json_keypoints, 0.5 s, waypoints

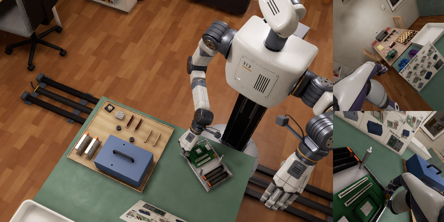R 364 -105 35, 0 0 -100, 100 -6 0, 6, tips 11 37 123, 24 56 124, 6 59 125, -10 41 57, -22 41 51. L 522 261 602, 0 0 -100, -100 0 0, 96, tips 15 12 123, 21 -106 124, 4 -106 125, -13 -107 122, -28 -104 102. Base. Camera 954 171 1487, -42 -30 -86, -62 79 3
{"right": {"points": [364.5, -105.0, 155.4, 351.3, -103.8, 35.5, 376.9, -105.2, 35.4], "thumb": [10.7, 36.9, 123.2], "index": [23.6, 56.3, 124.3], "middle": [6.3, 58.7, 125.3], "ring": [-9.8, 40.9, 56.8], "little": [-21.8, 41.5, 51.5]}, "left": {"points": [522.0, 261.7, 722.2, 464.0, 261.4, 602.2, 580.0, 261.5, 602.2], "thumb": [15.1, 12.0, 123.1], "index": [21.1, -105.7, 124.2], "middle": [4.0, -106.2, 125.3], "ring": [-12.5, -106.9, 121.6], "little": [-28.1, -104.4, 102.2]}, "base": [0.0, 0.0, 0.000]}

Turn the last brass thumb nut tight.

{"right": {"points": [365.7, -103.8, 156.0, 350.0, -112.0, 36.1, 380.8, -96.4, 36.0], "thumb": [9.9, 31.7, 123.4], "index": [24.1, 61.6, 124.4], "middle": [6.4, 61.8, 125.2], "ring": [-9.9, 40.7, 57.1], "little": [-21.8, 40.5, 52.0]}, "left": {"points": [522.1, 259.1, 722.6, 464.1, 259.1, 602.6, 580.1, 259.1, 602.6]}, "base": [0.0, -0.3, 0.000]}
